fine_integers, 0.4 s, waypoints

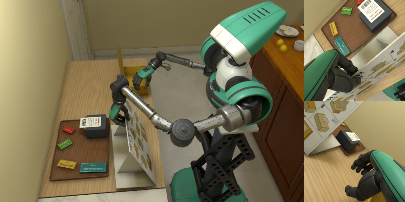R 411 -319 1022, 22 13 -97, 84 48 26, 42, tips 15 19 124, 21 75 126, 4 75 126, -13 75 122, -27 77 110. L 513 61 1143, -53 3 -85, -85 5 53, 0, tips 16 -38 124, 21 -51 126, 6 -50 125, -12 -48 121, -28 -49 110. Base. Camera 497 1046 2126, -8 -74 -66, -99 10 0
41087,-31923,102237,14996,25877,3375,4150,1471,1873,12417,2126,7521,12552,418,7525,12556,-1254,7533,12178,-2746,7732,10953,51299,6127,114298,18564,-19590,-5612,0,1582,-3791,12419,2099,-5082,12559,576,-4975,12522,-1207,-4783,12106,-2767,-4950,10969,0,0,0

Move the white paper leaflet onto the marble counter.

41074,-31902,102261,14994,25873,3369,4137,1459,1802,12423,2120,7463,12558,421,7530,12553,-1251,7538,12175,-2752,7747,10952,51261,12894,114850,18412,-19619,-5854,0,1843,-6753,11019,1925,-3331,11746,475,-4061,12016,-1202,-4656,12089,-2772,-4941,10967,-1,2,0
